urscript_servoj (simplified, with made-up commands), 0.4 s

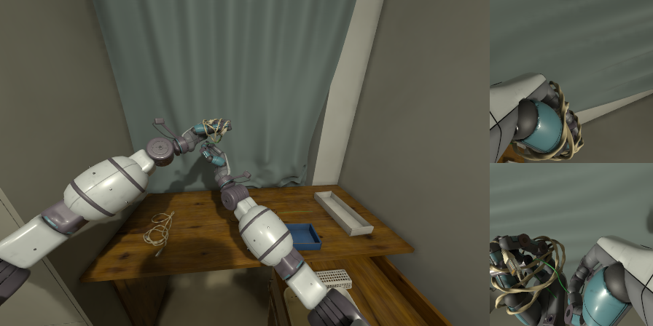R joints 61 5 -39 85 37 10 118, 818 173 584, -1 69 73, 100 0 0, 0, tips 23 51 133, 29 64 135, 9 56 79. L joints 80 45 -48 97 116 -16 58, 818 72 661, 0 -97 23, -100 0 0, 0, tips 22 -49 155, 30 -66 156, 6 -61 153. Torso joints 520. Base. Head 0 23. Camera 179 0 770, 92 0 -39, 0 -100 0
right: servoj([1.0637, 0.0922, -0.6866, 1.4891, 0.6466, 0.1742, 2.0548])
right: rq_move(255)
right: set_thumb([0.023, 0.051, 0.133])
right: set_index([0.029, 0.064, 0.135])
right: set_middle([0.009, 0.056, 0.079])
left: servoj([1.3940, 0.7794, -0.8408, 1.6871, 2.0169, -0.2810, 1.0096])
left: rq_move(255)
left: set_thumb([0.022, -0.049, 0.155])
left: set_index([0.030, -0.066, 0.156])
left: set_middle([0.006, -0.061, 0.153])
set_torso([0.520])
set_base([0.000, 0.000, 0.0000])
set_head([-0.0006, 0.3987])

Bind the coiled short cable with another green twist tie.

right: servoj([1.0602, 0.0880, -0.6835, 1.4913, 0.6458, 0.1719, 2.0513])
right: set_thumb([0.027, 0.068, 0.123])
right: set_index([0.031, 0.048, 0.125])
left: servoj([1.3926, 0.7798, -0.8386, 1.6870, 2.0178, -0.2827, 1.0080])
left: set_thumb([0.022, -0.068, 0.148])
left: set_index([0.029, -0.052, 0.151])
left: set_middle([0.006, -0.058, 0.153])
set_base([0.000, 0.000, 0.0004])
